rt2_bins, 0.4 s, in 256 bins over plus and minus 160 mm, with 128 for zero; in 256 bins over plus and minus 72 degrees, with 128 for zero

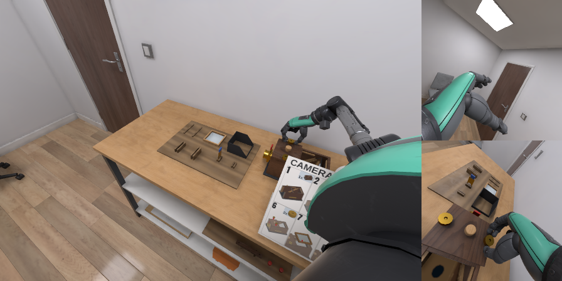R 415 -649 145, -1 0 -100, 90 43 -1, 29, tips 15 25 124, 24 69 126, 6 68 125, -10 41 66, -22 39 59. L 381 459 681, 69 -71 -15, -69 -58 -43, 96, tips 15 12 123, 21 -106 124, 4 -106 125, -13 -107 122, -28 -104 102. Base. Head -30 41. Camera 76 -42 668, 65 -37 -66, -50 -87 0

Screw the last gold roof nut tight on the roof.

0 128 129 128 128 128 127 198 128 131 129 128 123 128 128 125 129 128 128 128 128 128 128 128 128 128 128 128 128 0 128 128 128 128 128 128 128 128 128 128 128 128 128 128 128 128 128 128 128 128
